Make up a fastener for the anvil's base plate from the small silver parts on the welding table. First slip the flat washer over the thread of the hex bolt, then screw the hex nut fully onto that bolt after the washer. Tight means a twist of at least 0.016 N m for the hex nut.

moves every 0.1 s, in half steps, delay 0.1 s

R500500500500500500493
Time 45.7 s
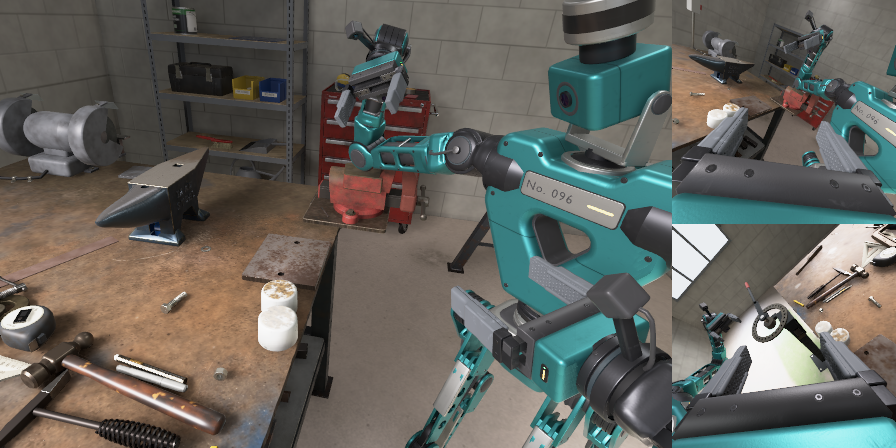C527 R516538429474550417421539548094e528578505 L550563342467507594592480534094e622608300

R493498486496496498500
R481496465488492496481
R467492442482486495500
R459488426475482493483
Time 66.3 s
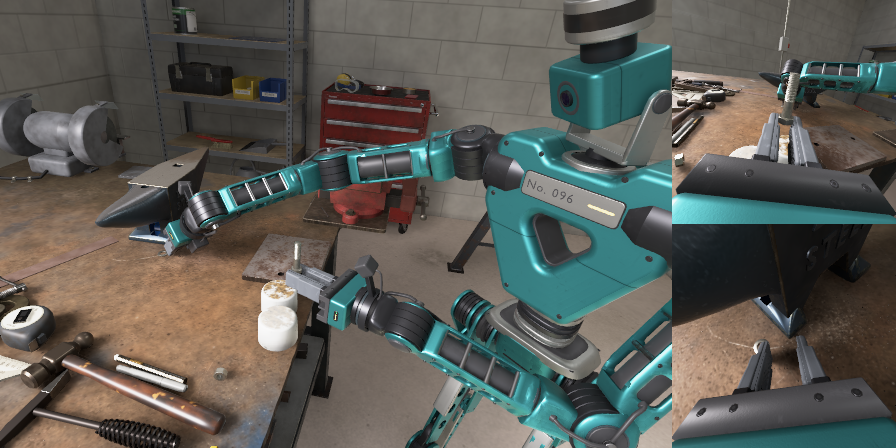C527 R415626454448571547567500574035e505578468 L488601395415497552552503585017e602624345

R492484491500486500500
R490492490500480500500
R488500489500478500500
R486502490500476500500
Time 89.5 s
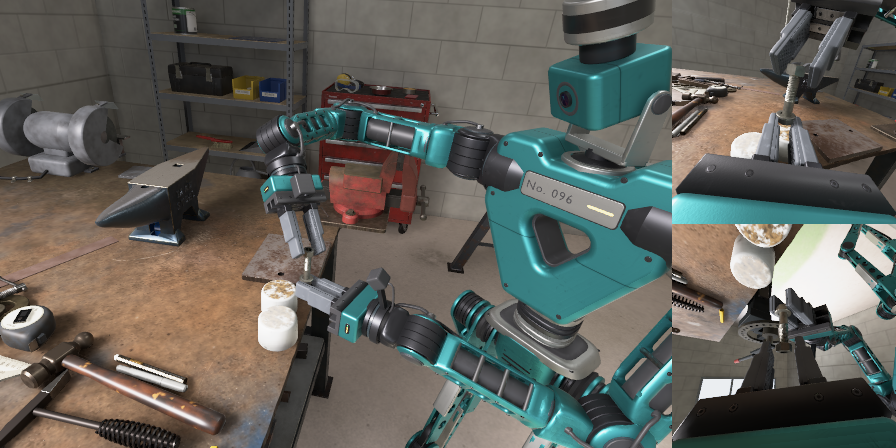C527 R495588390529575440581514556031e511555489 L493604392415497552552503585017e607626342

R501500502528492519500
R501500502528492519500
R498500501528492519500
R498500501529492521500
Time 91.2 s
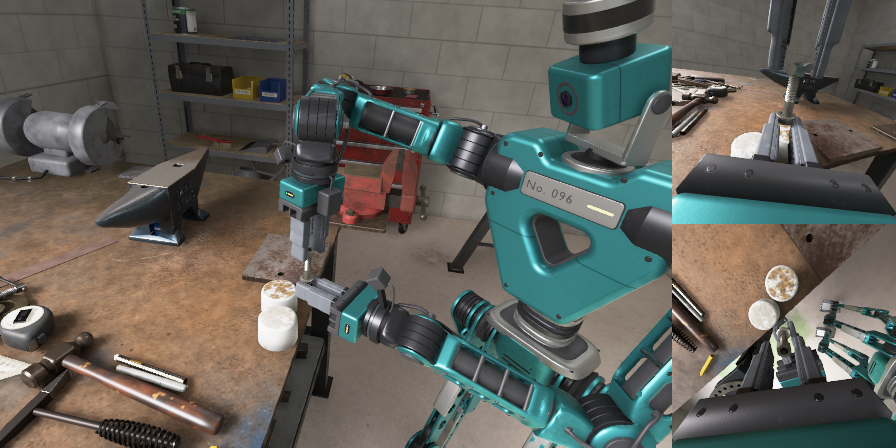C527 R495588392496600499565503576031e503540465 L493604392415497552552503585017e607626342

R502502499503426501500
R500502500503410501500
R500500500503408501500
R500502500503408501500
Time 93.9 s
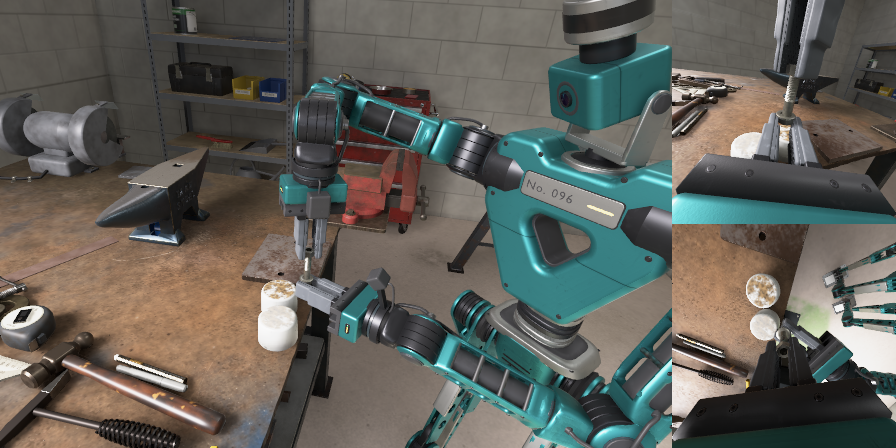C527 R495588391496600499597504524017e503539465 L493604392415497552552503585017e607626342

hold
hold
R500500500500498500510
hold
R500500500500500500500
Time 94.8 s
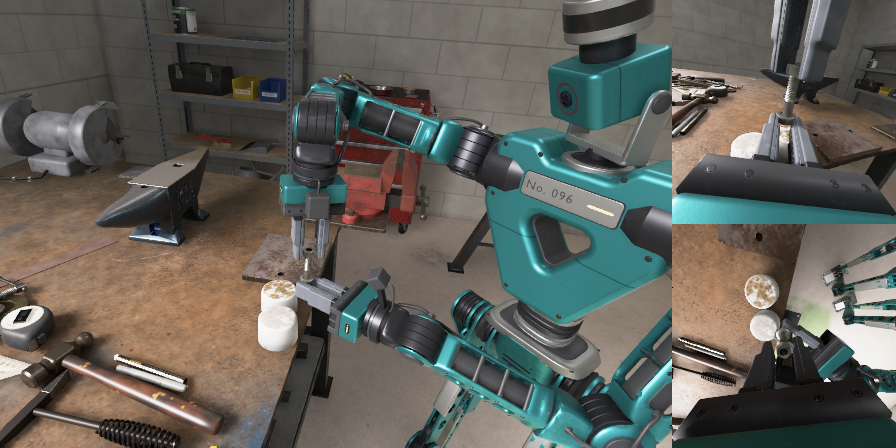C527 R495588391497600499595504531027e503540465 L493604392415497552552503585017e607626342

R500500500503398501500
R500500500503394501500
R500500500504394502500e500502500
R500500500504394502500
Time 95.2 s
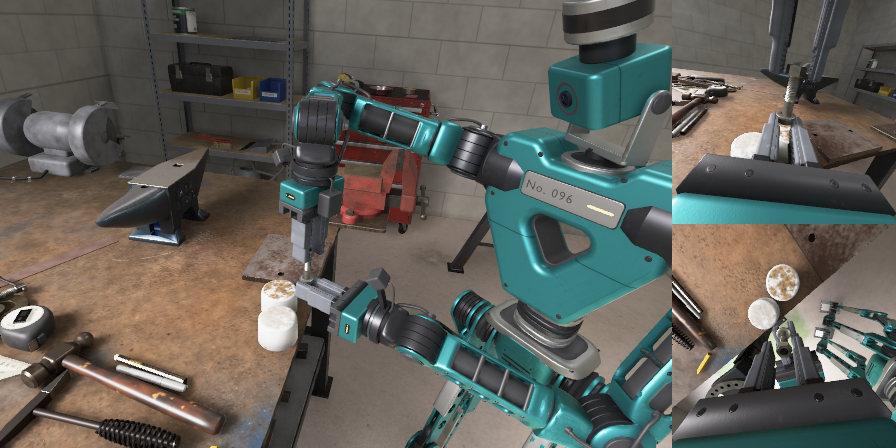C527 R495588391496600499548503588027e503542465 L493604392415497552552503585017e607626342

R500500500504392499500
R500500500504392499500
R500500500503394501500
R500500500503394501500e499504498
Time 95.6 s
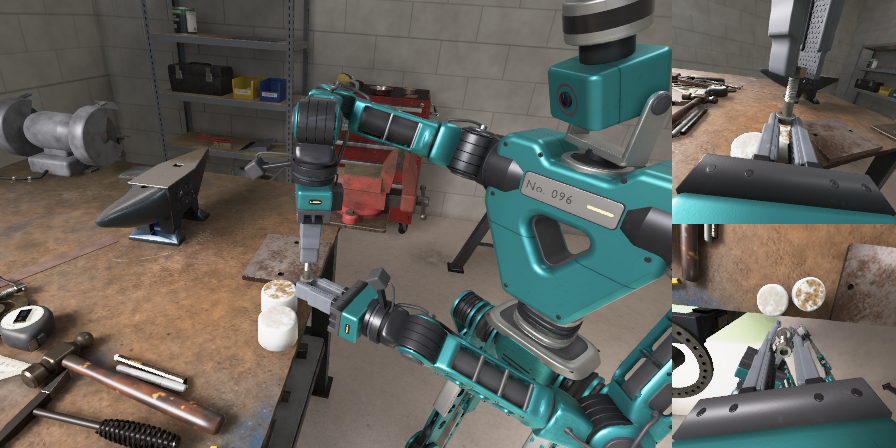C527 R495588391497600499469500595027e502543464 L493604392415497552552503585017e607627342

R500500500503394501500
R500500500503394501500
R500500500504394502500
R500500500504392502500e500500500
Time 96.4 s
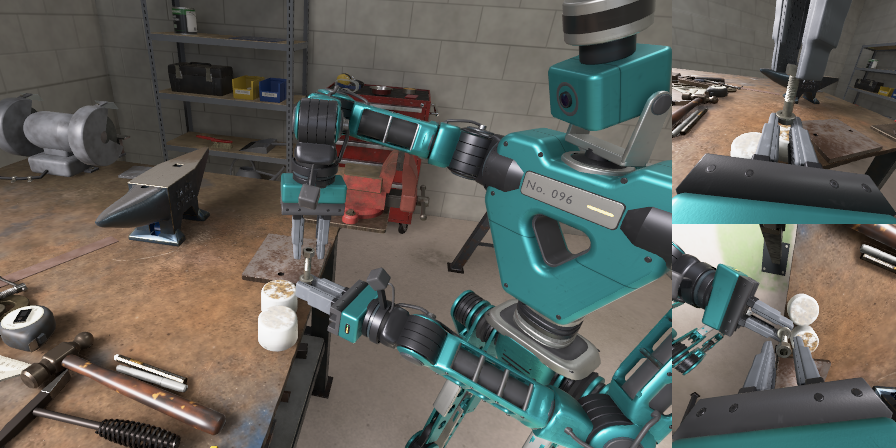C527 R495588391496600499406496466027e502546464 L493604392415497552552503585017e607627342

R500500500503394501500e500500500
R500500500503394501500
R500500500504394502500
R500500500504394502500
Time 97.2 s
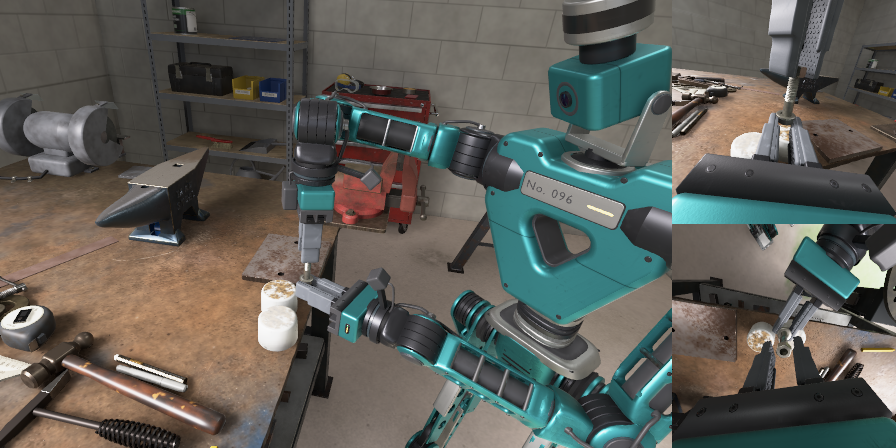C527 R495588391497600499538501408027e501548464 L493604392415497552552503585017e607627342

R500500500501438502500
hold
hold
R500500500500500500473
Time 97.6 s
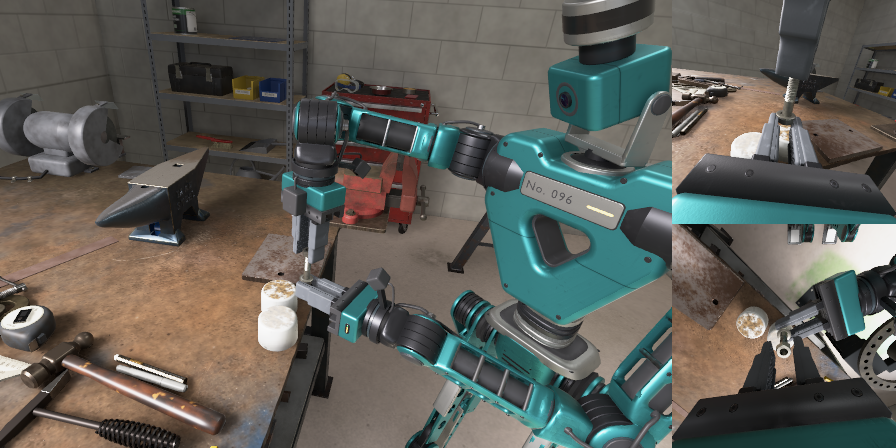C527 R495588391496600499569502428027e501548464 L493604392415497552552503585017e607627342

hold
hold
hold
hold
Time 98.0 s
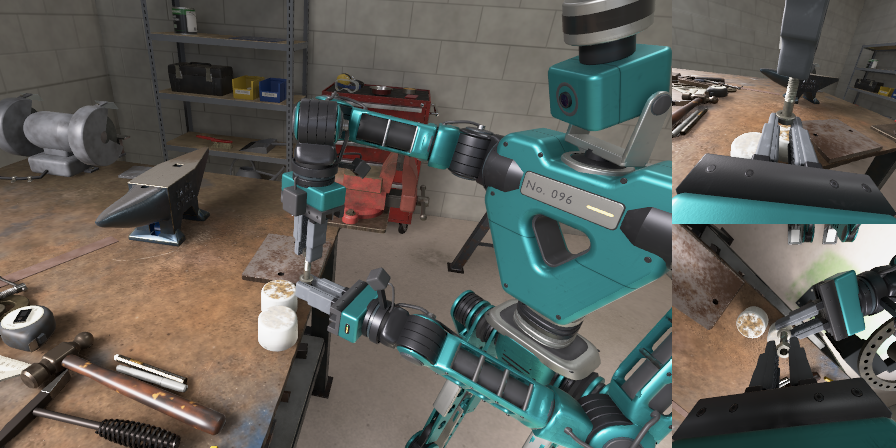C527 R495588391496600499569502428017e501548464 L493604392415497552552503585017e607627342

hold
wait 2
R500500500500546500500
R500500500497590499500
R500500500497606499500
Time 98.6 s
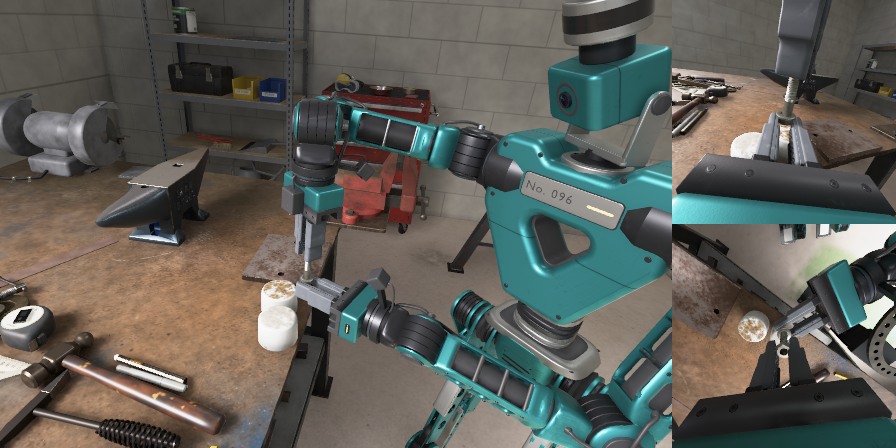C527 R495588391496600499542501409017e501548464 L493604392415497552552503585017e607627342

R500500500497608499500e501490502
R500500500497608499500
R500500500497608499500
R500500500494608499500
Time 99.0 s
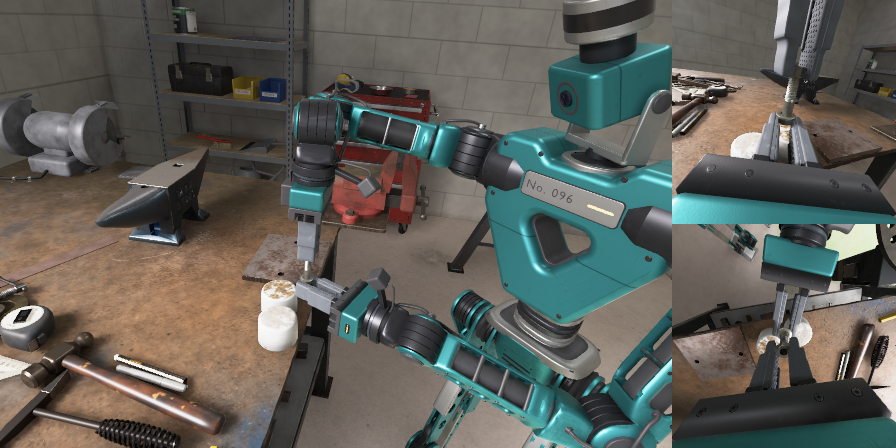C527 R495588391496600500463498407017e502547464 L493604392415497552552502585017e607626342

R500500500496608501500
R500500500497608499500e502490499
R502500499496608498500
R500500500497608499500
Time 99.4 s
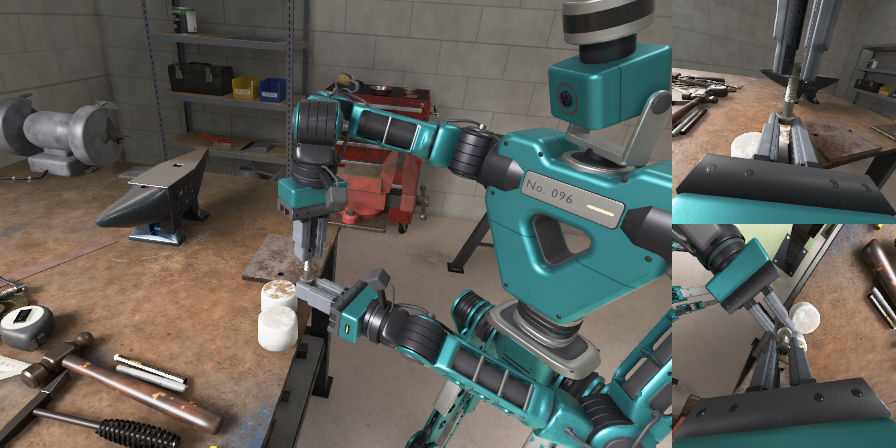C527 R495589391496600499407496463017e502546464 L493604392415497552552502585017e607626342

R500500500497608499500
R500500500496608501500e502490503
R500500500496608501500
R500498500496610498500
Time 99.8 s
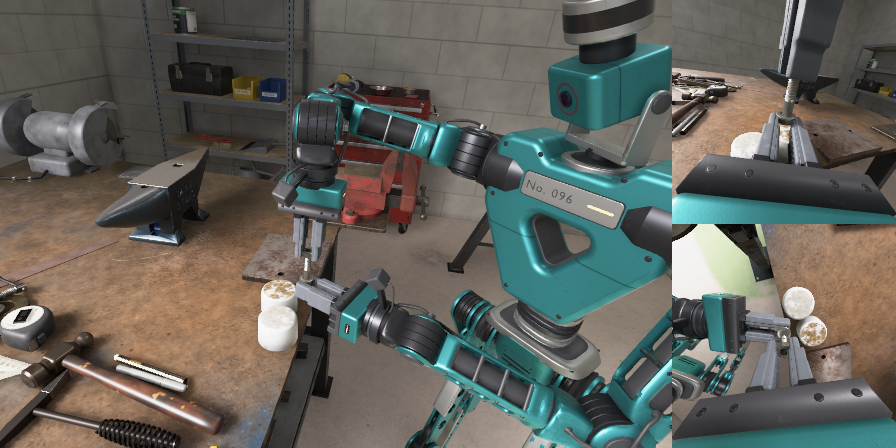C527 R495589392496600499410497543017e502544464 L493604392415497552552503585017e607626342

R500500500496610498500
R500500500497608499500
R500500500497608499500e503488501
R500500500496608501500
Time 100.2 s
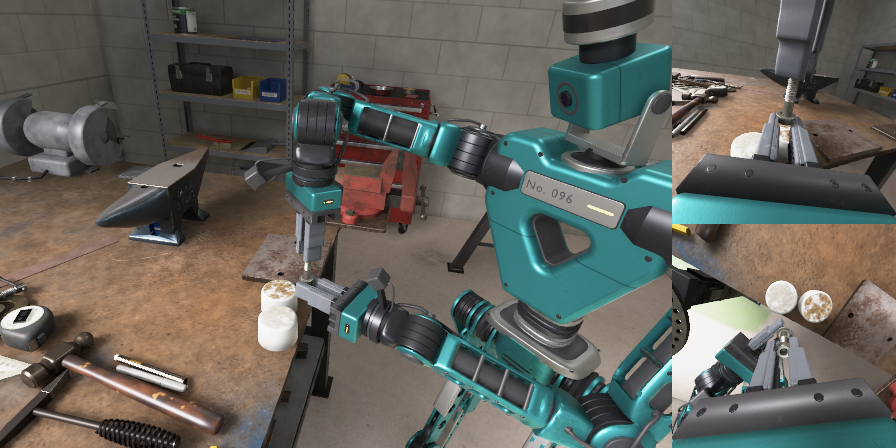C527 R495589391497600499470500595017e502543464 L493604392415497552552503585017e607626342

R500500500496608501500
R500500500497608499500
R500500500497608499500
R500500500497608499500
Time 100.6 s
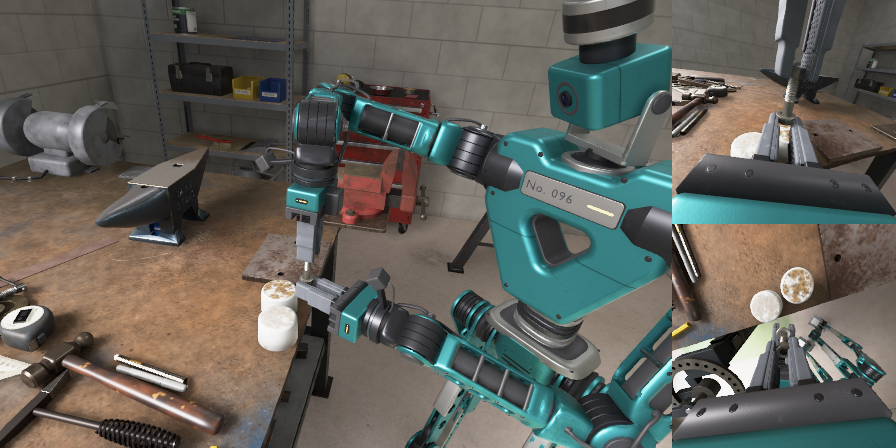C527 R495589391496600499549502587017e503542465 L493604392415497552552503585017e607626342

R500500500497608499500e503488501
R500500500497608499500
R500500500497600499500
R500500500497564499500
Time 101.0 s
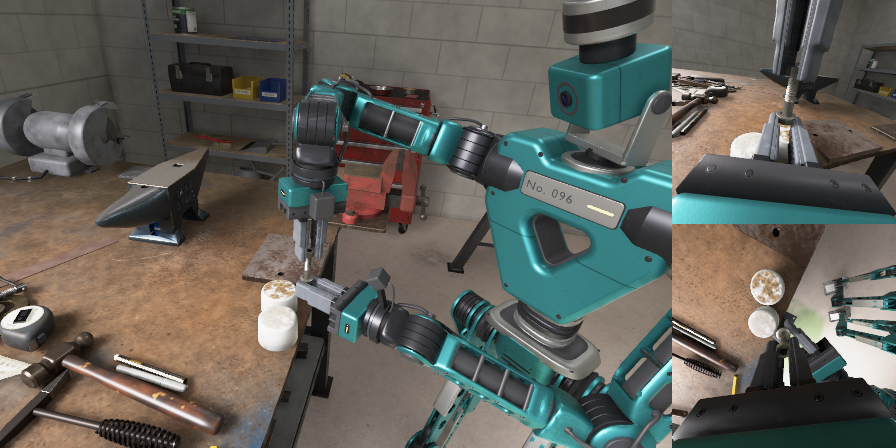C527 R495589391497600499596504527017e503540465 L493604392415497553552503585017e607626342

hold
hold
hold
R500500500500500500510
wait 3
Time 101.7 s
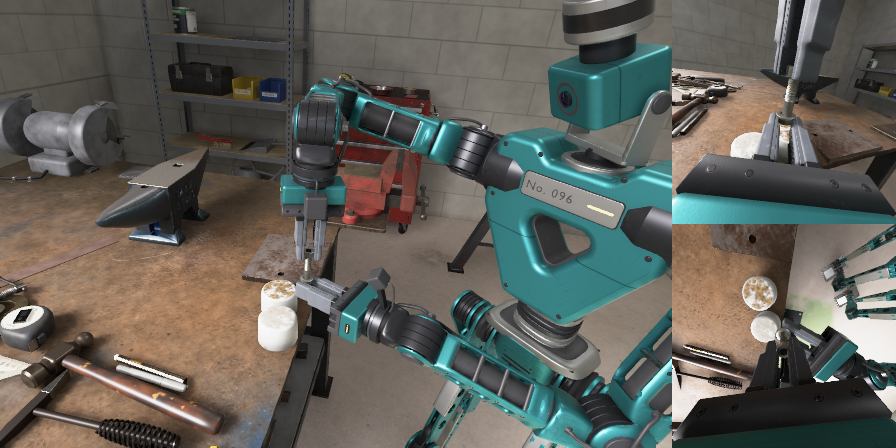C527 R495589391497600499599504517017e503540465 L493604392415497552552503585017e607626342

hold
hold
hold
hold
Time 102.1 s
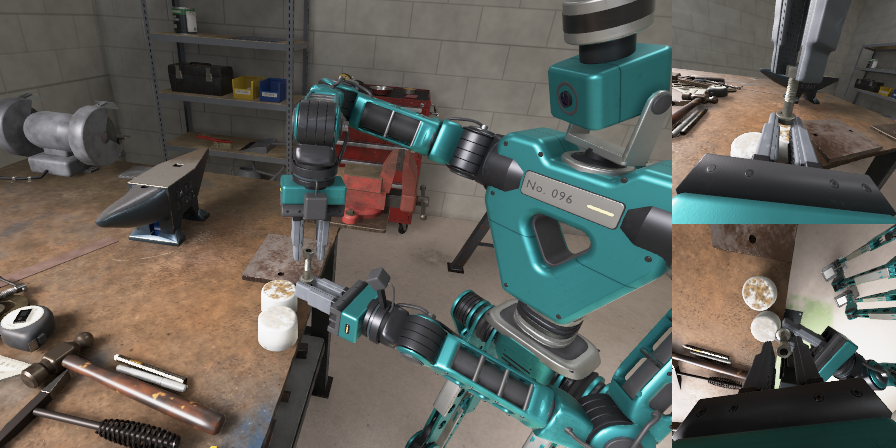C527 R495589391497600499599504517027e503540465 L493604392415497552552503585017e607626342

R500500500501476502500
R500500500503434501500
R500500500504404499500
R500500500503394501500e500502500
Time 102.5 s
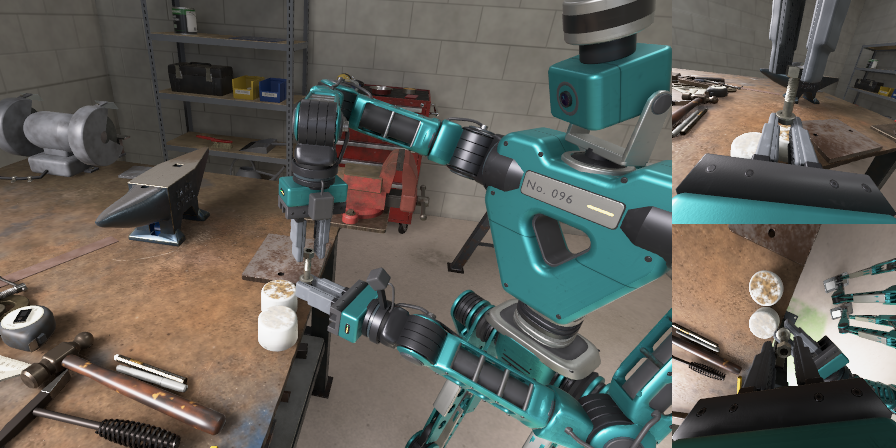C527 R495589391497600500583503556027e503541464 L493604392415497552552503585017e607626342

R500500500503394501500
R500498500503394501500
R500500500503392501500
R500500500504392502500
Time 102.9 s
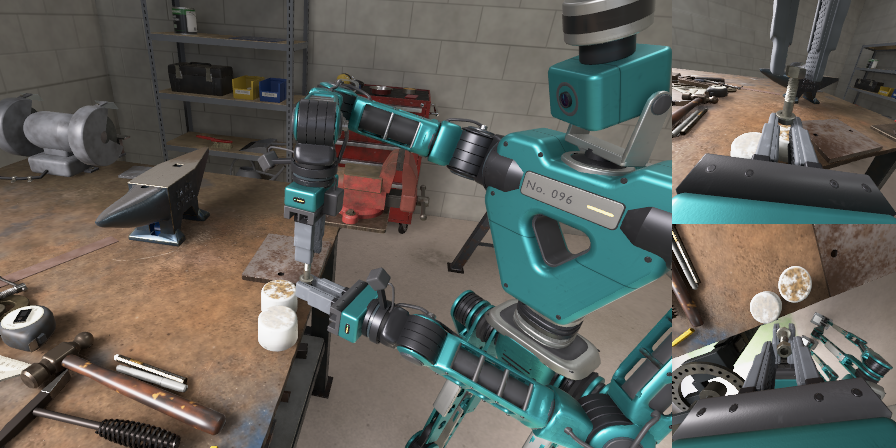C527 R495589391497600499517501599027e503542465 L493604392415497552552503585017e607627342

R500500500504394502500e499502498
R500500500503394501500
R500500500503392501500
R500500500503394501500
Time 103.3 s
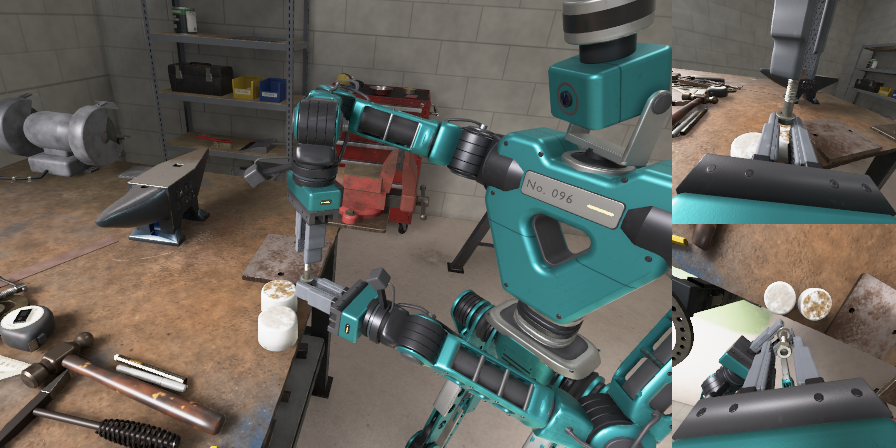C527 R495589391496600499441499580027e502544464 L493604392415497552552503585017e607626342

R500500500504394502500
R500500500504394502500e500500500
R500502500504392499500
R500500500504394499500
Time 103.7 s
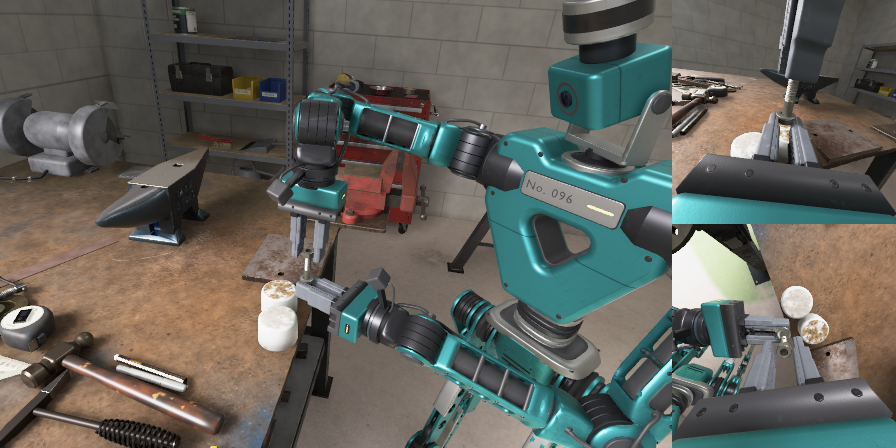C527 R495589391496600499401497513027e502545464 L493604392415497552552503585017e607626342

R500500500503394501500
R500500500503392501500
R500500500503394501500
R500500500504394502500e500500500
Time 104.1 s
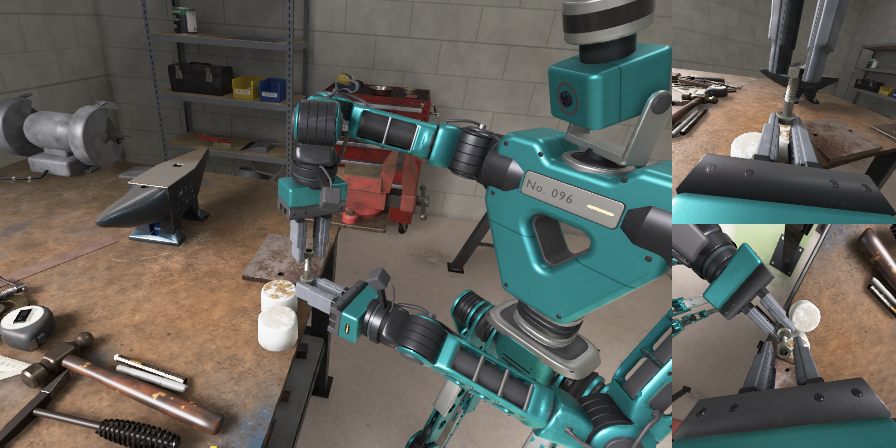C527 R495589391497600499422497438027e502547464 L493604392415497552552503585017e607626342

R500500500504394502500
R500500500504392499500
R500500500504392499500
R500500500503394501500
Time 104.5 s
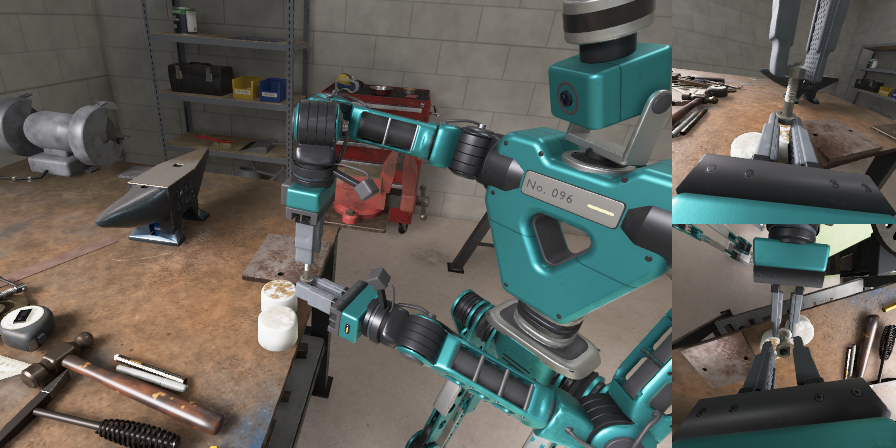C527 R495589391497600499492499400027e501548464 L493604392415497552552503585017e607626342

R500500500503394501500e500502500
R500500500504394502500
R500500500503418501500
R501500502502460499500
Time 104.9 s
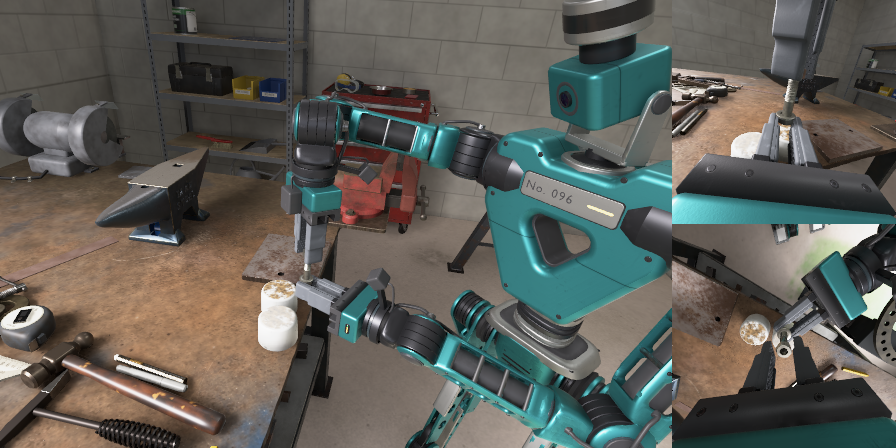C527 R495589391496600499560501420027e501549464 L493604392415497552552503585017e607626342

R500500500500490500500
hold
R500500500500500500473
hold
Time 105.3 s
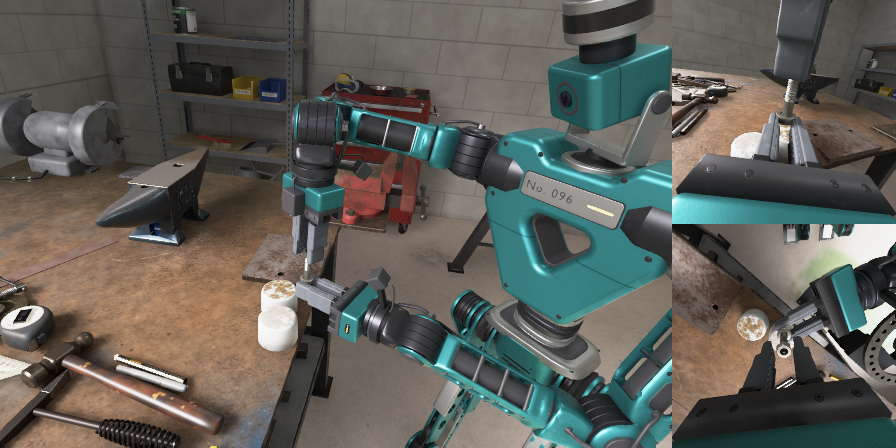C527 R495589391497600499564501423025e501549464 L493604392415497552552503585017e607626342

hold
hold
hold
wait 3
R500500500500544500500
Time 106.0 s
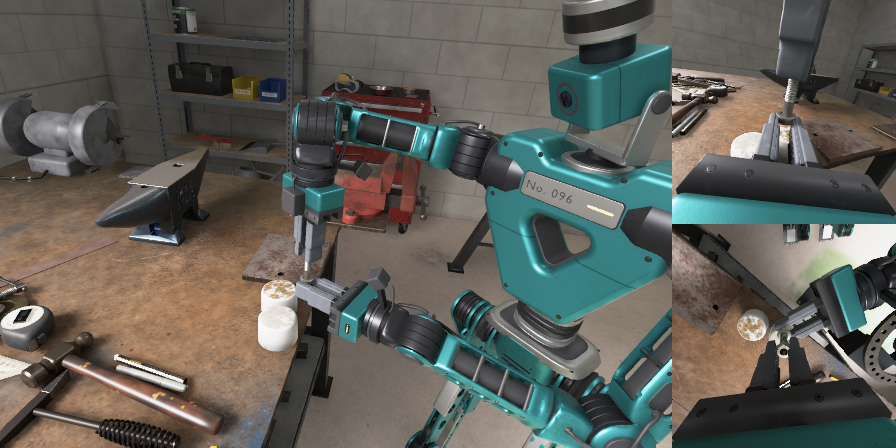C527 R495589391497600499564501423017e501549464 L493604392415497552552503585017e607626342

R500500500497588499500e502488503
R500500500497604499500
R500500500497604499500
R500500500497604499500
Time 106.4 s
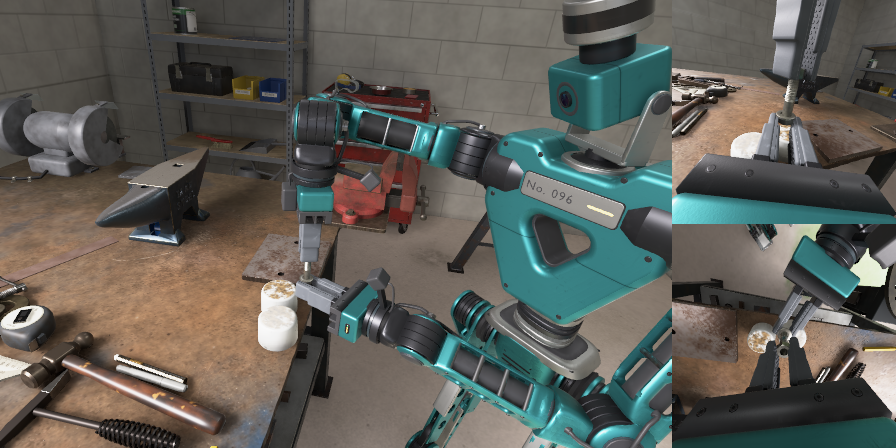C527 R495589391497600499498499400017e502547464 L493604392415497552552503585017e607626342

R500500500497604499500
R500500500497604499500
R500500500496606501500
R500500500496606501500e502490503
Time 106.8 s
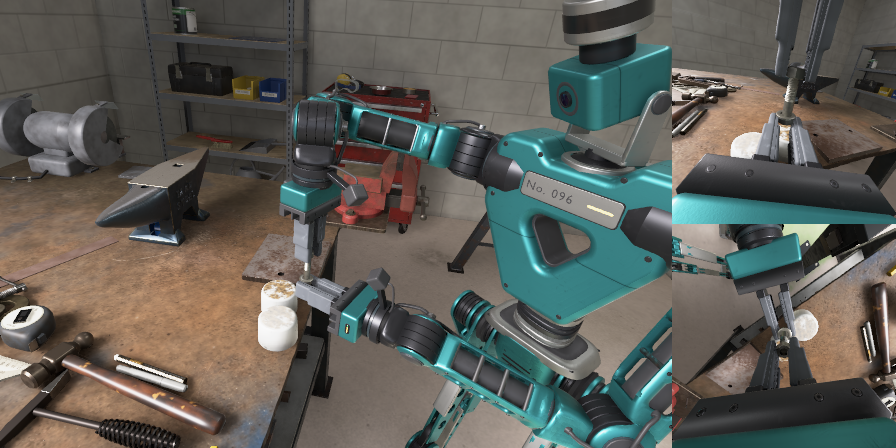C527 R495589391496600499427497431017e502547464 L493604392415497552552503585017e607626342

R500500500497604499500
R500500500497604499500
R500500500497604499500
R500500500497604499500
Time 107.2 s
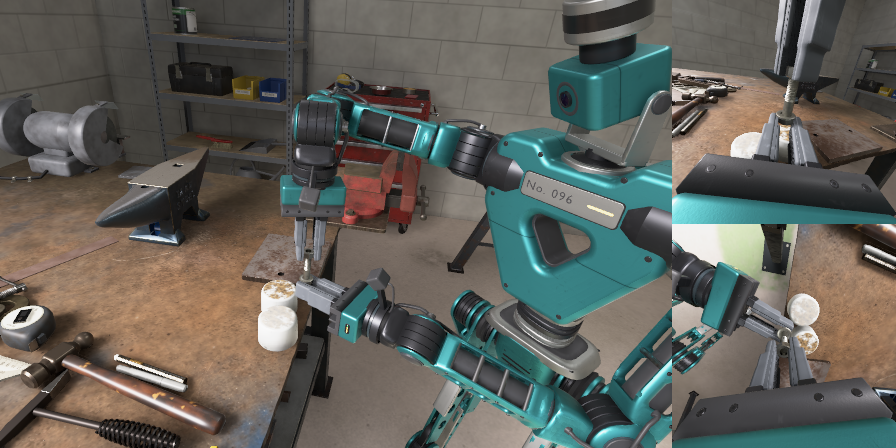C527 R495589391497600499400497503017e502545464 L493604392415497552552503585017e607626342

R500500500496606501500
R500500500496606501500e503488501
R500500500497604499500
R500500500497604499500
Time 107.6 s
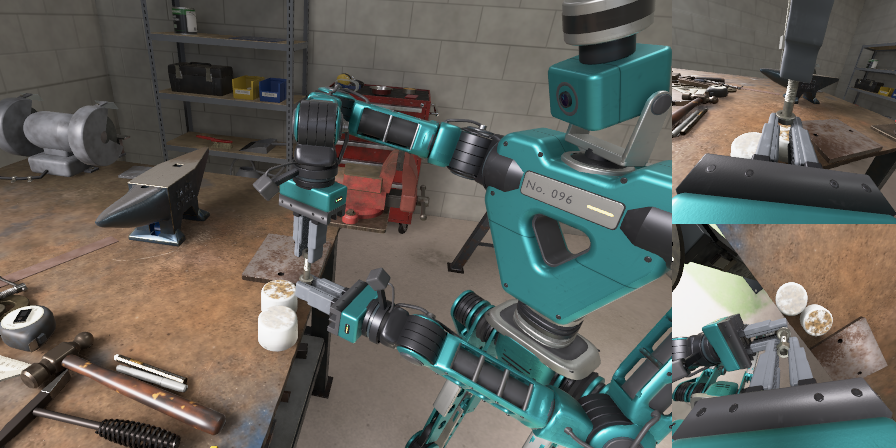C527 R495589391496600499432498573017e502544464 L493604392415497552552503585017e607627342

R500500500497604499500
R500500500497604499500
R500500500497604499500
R500500500497606499500e503488501
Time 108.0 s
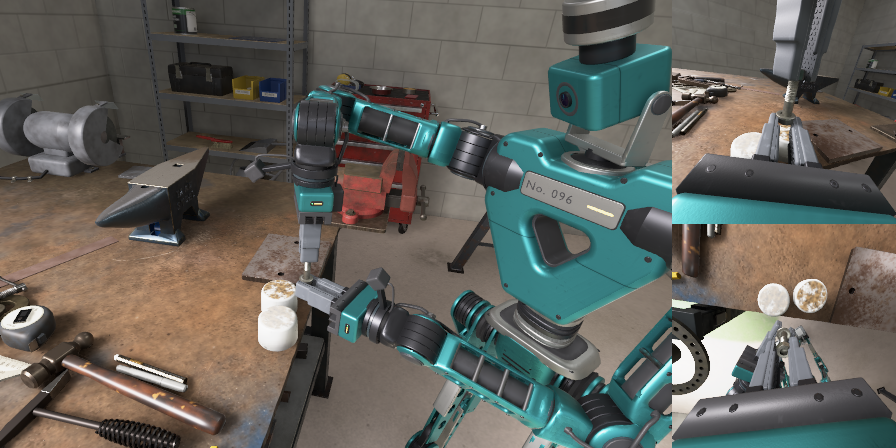C527 R495589391497600499504501600017e502543464 L493604392415497552552503585017e607627342

R500500500497606499500
R500500500497604499500
R500500500497604499500
R500500500497604499500
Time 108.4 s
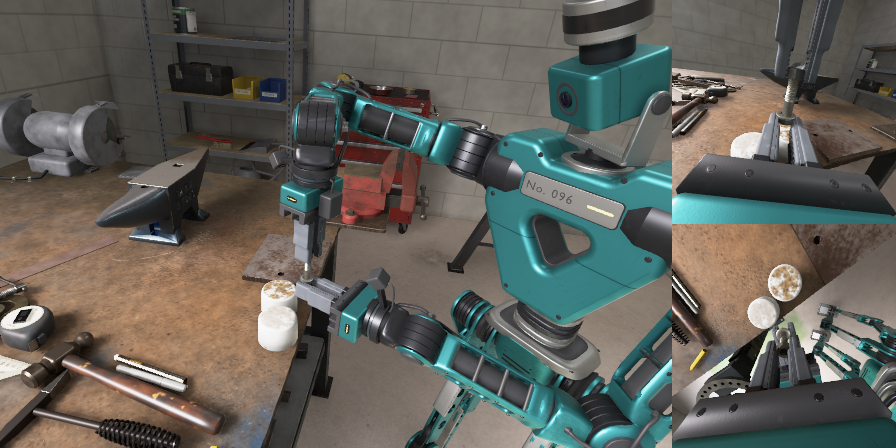C527 R495589391497600499574503567017e503541465 L493604392415497552552503585017e607627342

R500500500497598499500e503488501
R500500500498562501500
hold
R500500500500502500500
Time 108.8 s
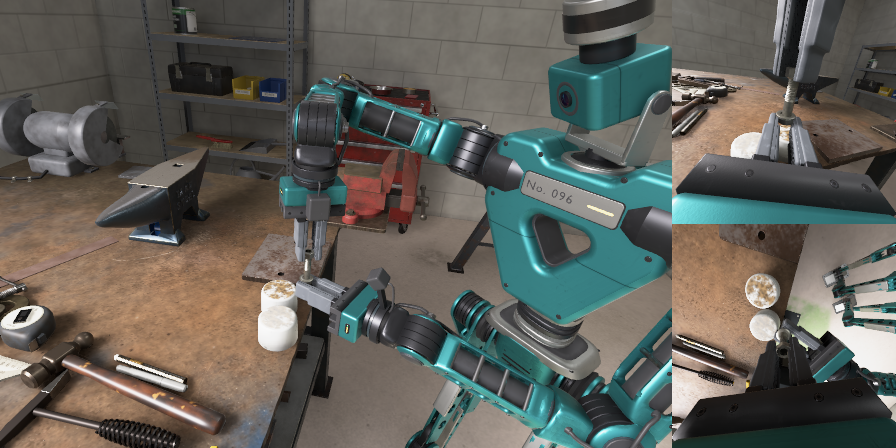C527 R495589391496600499596504526017e503540465 L493604392415497552552503585017e607626342

hold
R500500500500500500510
hold
hold
hold
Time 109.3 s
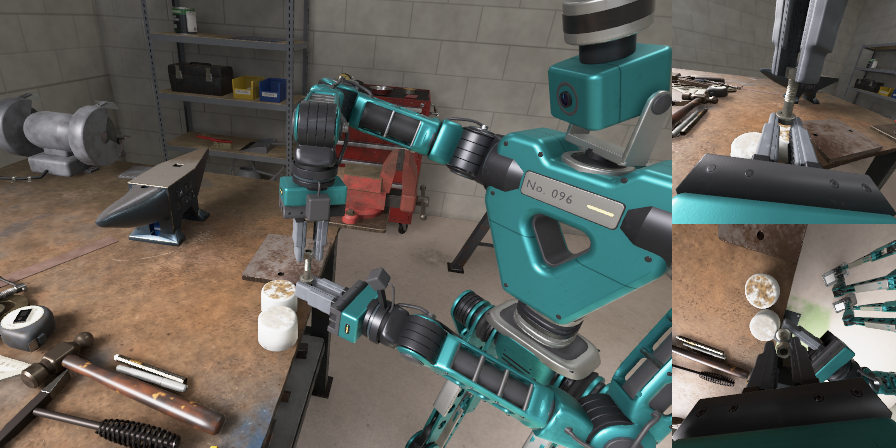C527 R495589391496600499596504526027e503540465 L493604392415497552552503585017e607626342

R500500500500492500500
R500500500503456501500
R500500500503416501500
R500500500503396501500
